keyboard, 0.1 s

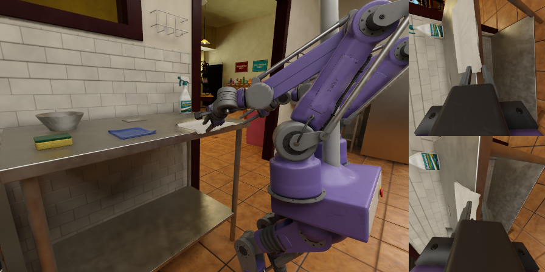R 212 172 1029, -67 57 48, 40 82 -41, 24. L 13 170 832, -27 53 80, 40 82 -41, 25. Camera 1102, 0 25 97, 100 -2 0

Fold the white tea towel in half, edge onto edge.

R> f1 L> r6 w1 k1 q2 l2
